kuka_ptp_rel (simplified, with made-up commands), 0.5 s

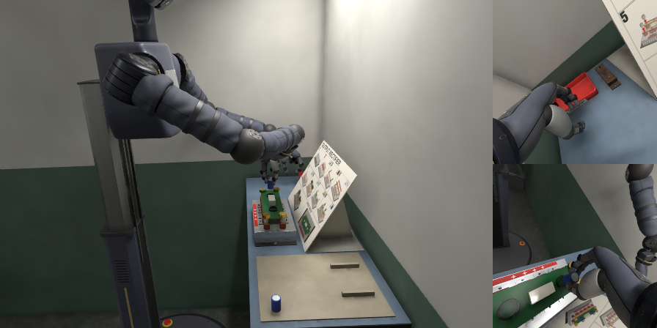R joints 55 0 -77 65 89 -74 -76, 420 129 1009, 0 0 -100, -66 75 0, 16, tips 15 31 124, 24 61 126, 6 63 125, -10 42 56, -22 42 51. L joints 15 52 -30 77 46 -36 15, 539 450 928, 0 1 -100, -100 -3 0, 32, tips 15 -23 124, 24 -70 125, 6 -70 125, -10 -41 66, -21 -39 59. Torso joints 924. Base. Camera 369 -1039 1475, -3 95 -32, 100 2 -4

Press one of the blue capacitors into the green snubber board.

R: PTP_REL {A1 -0.77, A2 -1.83, A3 -0.47, A4 -3.37, A5 -0.41, A6 0.41, A7 -2.37}
R: GRIP(1.0)
L: PTP_REL {A1 0.11, A2 0.00, A3 -0.05, A4 -0.31, A5 0.41, A6 0.16, A7 -0.38}
